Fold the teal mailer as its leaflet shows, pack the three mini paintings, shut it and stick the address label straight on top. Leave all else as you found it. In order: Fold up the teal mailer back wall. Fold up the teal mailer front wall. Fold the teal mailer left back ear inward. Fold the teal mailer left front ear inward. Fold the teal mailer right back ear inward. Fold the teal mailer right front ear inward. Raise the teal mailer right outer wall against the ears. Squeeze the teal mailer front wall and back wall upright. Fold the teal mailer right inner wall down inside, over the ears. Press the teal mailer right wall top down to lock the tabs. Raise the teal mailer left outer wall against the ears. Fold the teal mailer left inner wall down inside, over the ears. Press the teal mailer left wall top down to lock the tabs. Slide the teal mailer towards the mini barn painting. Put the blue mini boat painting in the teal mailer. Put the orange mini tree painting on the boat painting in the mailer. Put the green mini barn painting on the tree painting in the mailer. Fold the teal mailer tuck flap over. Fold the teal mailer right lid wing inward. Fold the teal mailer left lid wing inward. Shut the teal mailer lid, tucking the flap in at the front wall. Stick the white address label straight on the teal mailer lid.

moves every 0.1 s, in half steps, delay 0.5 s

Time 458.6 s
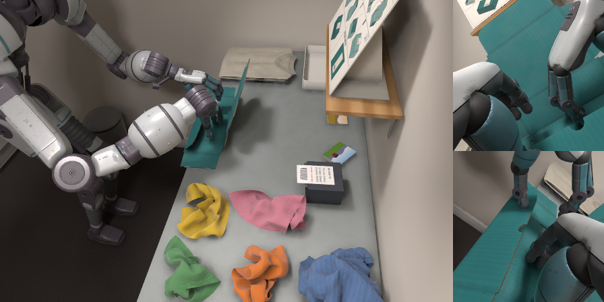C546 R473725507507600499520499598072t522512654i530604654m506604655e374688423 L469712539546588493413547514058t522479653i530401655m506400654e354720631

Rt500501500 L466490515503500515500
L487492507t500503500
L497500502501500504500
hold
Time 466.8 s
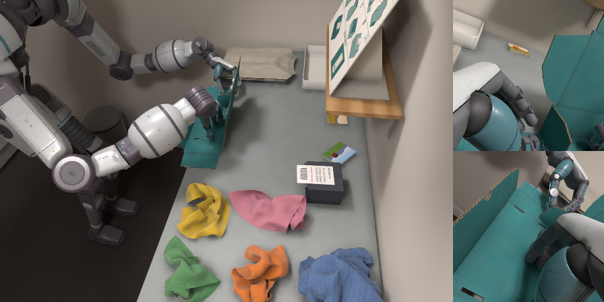C546 R473725507507600500520499598072t521512653i530604655m506604655e374689423 L485717561495554416401505510014t521459652i530425654m506424654e354720630

L395512512
L412518494
Ri502503501 L445524468
L481528450e476512463
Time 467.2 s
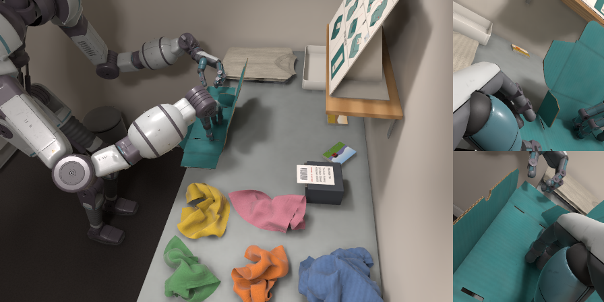C546 R473725507507600500520499598072t521512653i530604655m506604655e374688423 L466714574494544410400504509030t521467653i530417654m506416654e334721635

L522524445e519520462
Rt499501500 L551516451e551520471
R500534500 L567510457
L569506455500500500500t501497500m500502500
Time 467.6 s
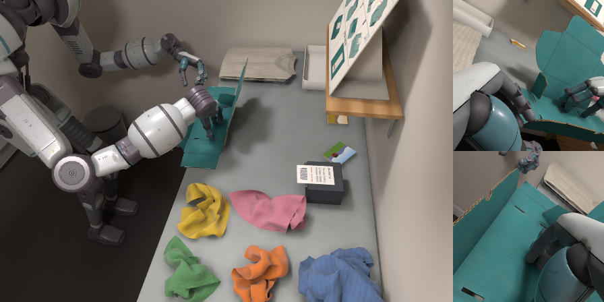C546 R473725507507600499520499598072t521512653i529604654m506604655e374688423 L445716577494543410400504509031t521468653i529416654m506416655e312719637

L555504446t501494500i500503501m500505500
Rt499501500 L534504434m500505500
L511502423t500496500i500503501m500504500
L496502422t500497499i500501500m500501500
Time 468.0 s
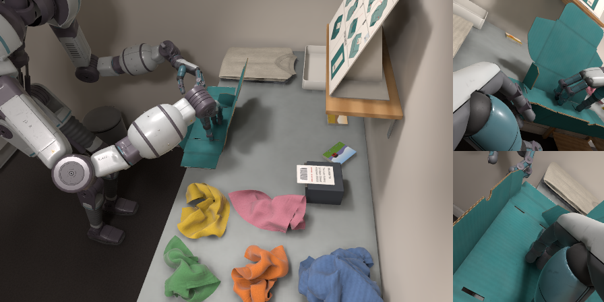C546 R473725507507600500520499598072t521512653i530604655m506604655e374689423 L446720567493542410401504509031t521468653i529417654m506416655e313722630

L489502429t500491498i500505499m500503499e490512455
L489502444t500499500i501502500m500501500
L494504465t500501500
Ri502504500 L498504484
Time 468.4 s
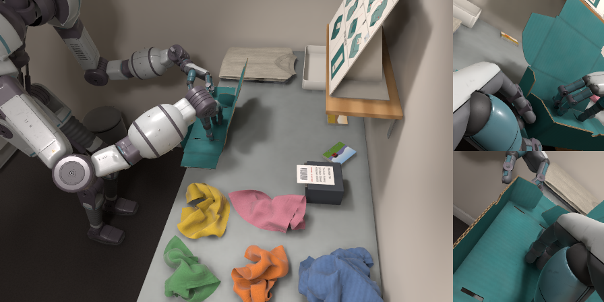C546 R473725507507600500520499598072t521511653i530604655m506604655e374689423 L456720557493542410401504510022t522463653i529420654m506420655e324725625

L502504496t501502500
Rt498501500
hold
hold
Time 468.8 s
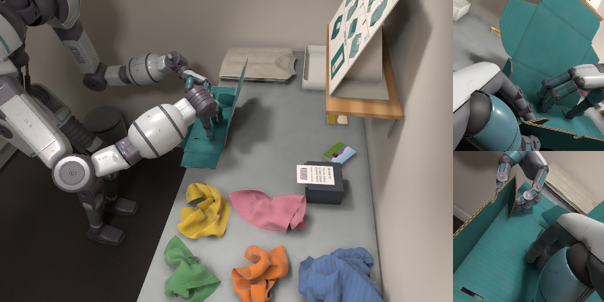C546 R473725507507600500520499598072t522512653i530604655m506604655e374688423 L454720543493542410401504509015t521459653i530424654m506423654e324727617

L505502504t500499500
L507502510m499500500
Ri501503500 L514502529
L523500552
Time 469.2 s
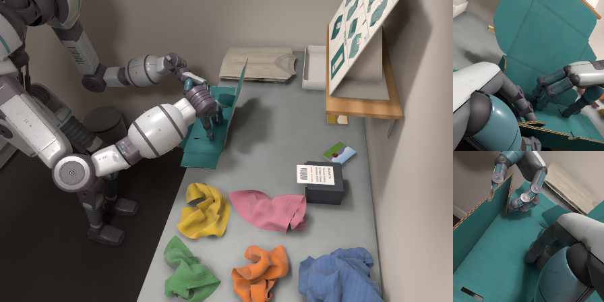C546 R473725507507600500520499598073t522512653i530604655m506604655e374688423 L454720541493542410401504509019t521462653i530423655m506422655e323727616

L531498577
L533498590e520488545
L527500579t500497500m501500500
Rt498501501 L519500553
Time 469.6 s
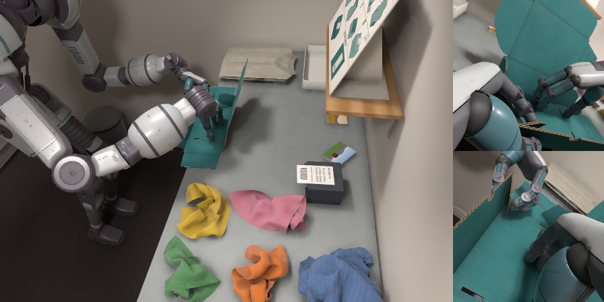C546 R473725507507600500520499598072t522512653i530604655m506604655e374688423 L454720542493542410401504509020t521463653i530423655m506422655e324727617

L512500523t500499500
L507502507t500501500
Ri502503501 L504504499t500501500
hold
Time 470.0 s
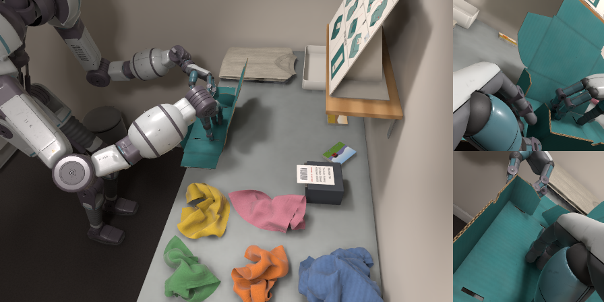C546 R473725507507600499520499598073t521511653i530604654m506604655e374688423 L459719557493542410401504509020t522462653i530423655m505422655e327725625

hold
Rt500502500i500499501m500499500
Rt500506499i500495500m500497499 L504502499503502500500t500503500i500497500m500497500
Rt501511499i500492500m500496499 L506496501507504503500t500506500i500493500m500494500
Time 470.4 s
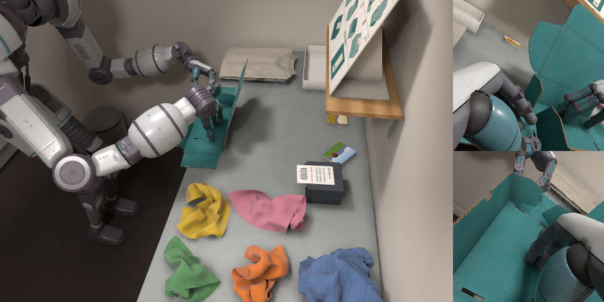C546 R473725507507600499520500598072t521512654i530604654m506604655e374688423 L460719562493542410401504509019t521461653i530423655m506422655e328724628

Ri500493500 L509486499514508502500t500509500i500490500m500491500
Rt501509500i500495500m500499500 L510476497524512502500t500511500i499489500m500490500
Rt500505500i501494500m500499501 L513468498532516504500t500512500i499489500m500489500
Rt500504500 L514464499537518503500t500512500i500489500m500489500
Rt500503500i501495500 L514464499538520505500t500509500i500491500m500491500
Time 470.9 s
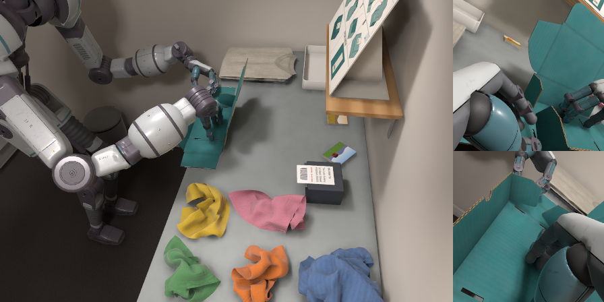C546 R473725507507600500520499598072t521511653i529603655m506603654e374689423 L460718562492543410401504510022t521463653i530421655m506420655e328724628

Rt500502500 L512466496538520505500
Ri501497500m500501500 L513466493538520505500
Rt500502500 L509468489538520505500e594454528
L504468482538518505500
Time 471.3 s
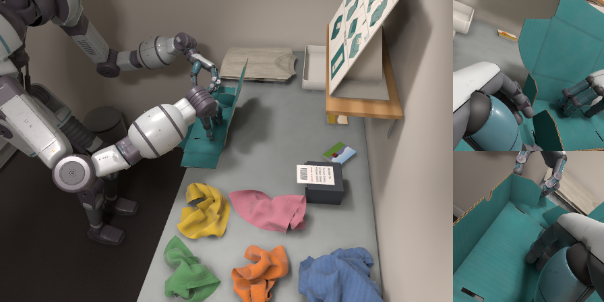C546 R473725508507600500519499598069t521513653i529603654m506601654e374689423 L461714562484558420402499519048t521476653i530408655m506408655e337720636

Rt500501500 L496474471540516504500
L491478460541512505500
L488480452541512505500
L485482449541510505500
